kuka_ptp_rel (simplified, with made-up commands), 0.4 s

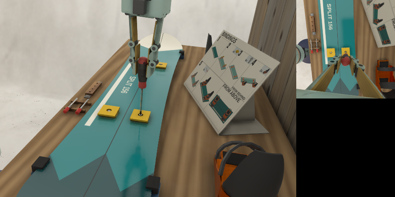R joints 92 26 102 3 52 -82, 14 -725 187, 4 0 -100, -21 -98 -1, 32. Torso joints 20. Base. Camera -764 -834 483, 88 10 -46, 14 -99 7

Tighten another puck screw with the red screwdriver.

PTP_REL {A1 -0.19, A2 -0.84, A3 1.54, A4 -0.02, A5 -2.10, A6 34.60}
GRIP(23.6)
